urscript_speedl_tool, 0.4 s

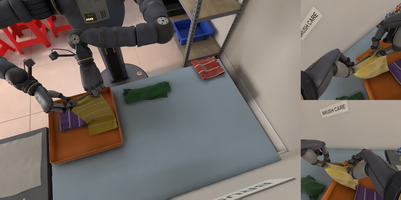R -346 640 312, 76 64 12, 29 -17 -94, 0, tips 16 40 123, 24 53 125, 6 52 124, -10 43 56, -22 42 51. L -248 629 346, 7 99 -15, -28 17 94, 0, tips 16 -36 126, 24 -49 125, 5 -47 125, -10 -43 56, -22 -42 51. Base. Camera 847, -3 89 45, 100 3 0

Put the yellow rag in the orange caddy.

speedl(in_tool([-0.017, -0.059, 0.027, 0.07, 0.05, 0.07]), a=5) # right
rq_move(254) # right
set_thumb([0.000, 0.000, 0.000]) # right
set_index([0.000, 0.000, 0.000]) # right
set_middle([0.000, 0.000, 0.000]) # right
set_ring([0.000, 0.000, 0.000]) # right
set_little([0.000, 0.000, 0.000]) # right
speedl(in_tool([-0.009, 0.059, 0.034, -0.10, -0.04, 0.02]), a=5) # left
rq_move(255) # left
set_thumb([0.000, 0.000, 0.000]) # left
set_index([0.000, 0.000, 0.000]) # left
set_middle([0.000, 0.000, 0.000]) # left
set_ring([0.000, 0.000, 0.000]) # left
set_little([0.000, 0.000, 0.000]) # left
set_base([0.000, 0.000, 0.000])
